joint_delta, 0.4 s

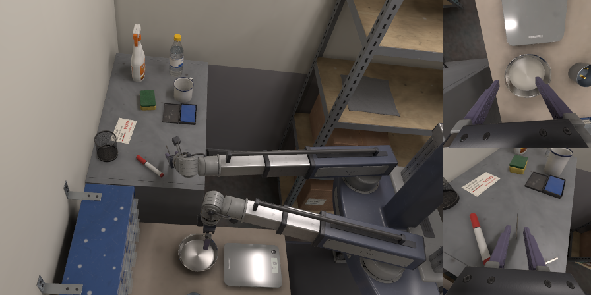R joints -7 137 137 -46 -80 -99, 781 -250 945, 26 -69 -68, -94 -35 0, 28. L joints -12 98 98 0 -90 12, 634 48 869, 0 0 -100, 0 100 0, 80. Torso joints 618. Camera 756 697 2229, -10 -61 -78, -99 0 13

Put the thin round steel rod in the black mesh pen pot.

R521504504575497475487
